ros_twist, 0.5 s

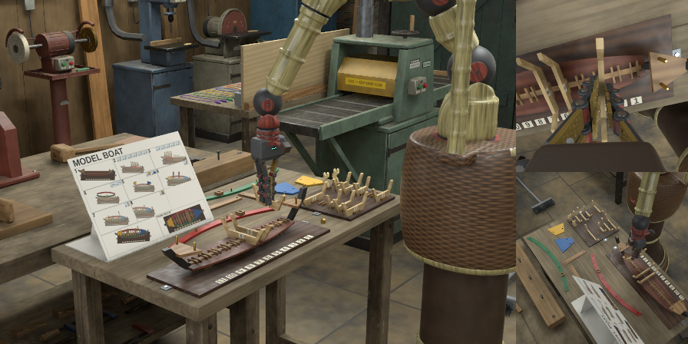R 465 351 122, 0 -1 -100, -19 -98 1, 7. Camera -837 1945 828, 62 -73 -29, -77 -64 0

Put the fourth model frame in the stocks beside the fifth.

twist: {linear: {x: -0.007, y: 0.079, z: -0.090}, angular: {x: -0.01, y: 0.01, z: 0.34}}
gripper: {position: 0.000}
